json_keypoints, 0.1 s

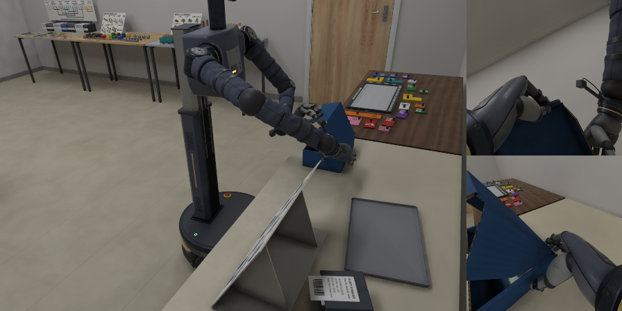R 597 -85 803, -33 52 -78, 84 54 0, 86, tips 15 -4 124, 21 97 125, 4 97 125, -13 98 121, -28 98 105. L 500 -44 951, 94 -34 1, 1 0 -100, 0, tips 14 -39 125, 20 -51 126, 4 -53 125, -13 -53 122, -28 -51 109. Base. Camera 803 -1411 1543, -40 78 -48, 90 43 -6
{"right": {"points": [637.2, -147.5, 897.1, 552.5, -113.7, 802.7, 641.6, -56.0, 803.2], "thumb": [15.2, -4.0, 124.3], "index": [20.9, 97.3, 125.3], "middle": [3.6, 97.1, 125.1], "ring": [-12.8, 98.0, 121.3], "little": [-28.1, 98.3, 105.5]}, "left": {"points": [387.5, -3.0, 950.0, 500.5, -43.7, 941.1, 500.4, -43.6, 961.1], "thumb": [14.5, -38.7, 124.5], "index": [20.4, -50.7, 125.6], "middle": [3.9, -52.6, 124.5], "ring": [-12.8, -53.3, 122.4], "little": [-28.0, -51.5, 109.2]}, "base": [0.0, 0.0, 0.000]}

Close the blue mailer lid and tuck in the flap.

{"right": {"points": [638.1, -147.6, 896.3, 553.3, -113.8, 802.1, 642.3, -56.2, 802.4], "thumb": [15.3, -3.9, 124.3], "index": [21.4, 97.1, 125.6], "middle": [3.6, 97.2, 125.1], "ring": [-12.7, 97.5, 121.1], "little": [-27.9, 98.6, 105.9]}, "left": {"points": [395.3, -2.7, 916.6, 508.4, -43.3, 924.1, 505.2, -43.4, 944.3], "thumb": [16.8, -62.9, 114.5], "index": [19.6, -38.9, 120.7], "middle": [4.1, -47.4, 121.6], "ring": [-12.6, -50.0, 121.3], "little": [-27.3, -49.8, 108.6]}}
